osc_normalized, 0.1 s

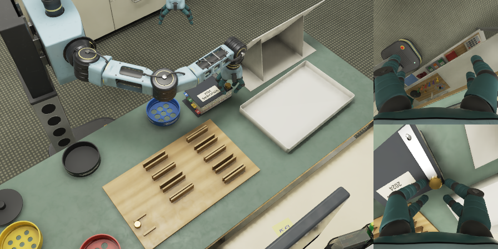R 576 -401 78, -1 1 -100, 94 -35 -1, 32, tips 18 -24 131, 19 24 131, -19 23 131, -19 -23 131. L 570 49 106, 0 1 -100, 88 -48 0, 112, tips 19 72 127, 19 -72 127, -19 -72 127, -19 73 127. Base. Camera -91 -1235 1297, 28 51 -81, 87 -49 0

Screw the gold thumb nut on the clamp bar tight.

[0.022, 0.003, 0.002, -0.002, 0.001, 0.333, 0.42, 0.000, 0.000, 0.000, 0.000, 0.000, 0.000, 0.000, 0.000, 0.000, 0.000, 0.000, 0.000, 0.000, 0.000, 0.000, 0.000, 0.000, 0.000, -1.00, 0.000, 0.000, 0.000, 0.000, 0.000, 0.000, 0.000, 0.000, 0.000, 0.000, 0.000, 0.000, 0.000, 0.000, 0.000]
